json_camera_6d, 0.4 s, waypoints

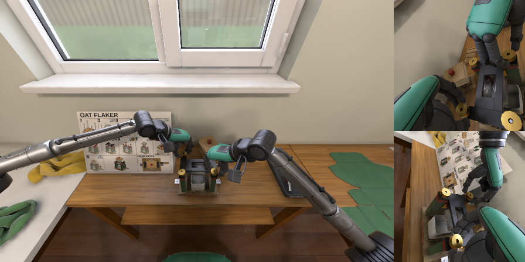R 65 147 482, 0 76 65, -79 -40 47, 25, tips 15 25 125, 24 67 126, 7 65 125, -10 43 56, -22 41 51. L -57 91 545, 1 75 66, -79 41 -46, 26, tips 14 -26 124, 24 -67 126, 6 -66 125, -10 -43 56, -22 -41 51. Head 0 38. Camera 585, 0 -75 -66
{"right": {"position": [0.065, 0.147, 0.482], "rotation": [-0.612, 0.515, -0.600, -0.791, -0.396, 0.467], "gripper": 0.025, "thumb": [0.015, 0.025, 0.125], "index": [0.024, 0.067, 0.126], "middle": [0.007, 0.065, 0.125], "ring": [-0.010, 0.043, 0.056], "little": [-0.022, 0.041, 0.051]}, "left": {"position": [-0.057, 0.091, 0.545], "rotation": [0.616, 0.513, -0.597, -0.788, 0.408, -0.462], "gripper": 0.026, "thumb": [0.014, -0.026, 0.124], "index": [0.024, -0.067, 0.126], "middle": [0.006, -0.066, 0.125], "ring": [-0.010, -0.043, 0.056], "little": [-0.022, -0.041, 0.051]}, "head": [0.000, 0.664]}

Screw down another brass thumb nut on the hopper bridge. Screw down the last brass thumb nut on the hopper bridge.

{"right": {"position": [0.062, 0.146, 0.483], "rotation": [-0.613, 0.513, -0.601, -0.790, -0.399, 0.466], "gripper": 0.028, "thumb": [0.015, 0.025, 0.124], "index": [0.024, 0.068, 0.126], "middle": [0.007, 0.068, 0.125], "ring": [-0.010, 0.041, 0.062], "little": [-0.021, 0.040, 0.056]}, "left": {"position": [-0.060, 0.093, 0.542], "rotation": [0.620, 0.512, -0.595, -0.785, 0.414, -0.461], "gripper": 0.028, "thumb": [0.015, -0.025, 0.124], "index": [0.024, -0.067, 0.126], "middle": [0.006, -0.067, 0.125], "ring": [-0.010, -0.041, 0.064], "little": [-0.021, -0.039, 0.055]}, "head": [-0.017, 0.671]}
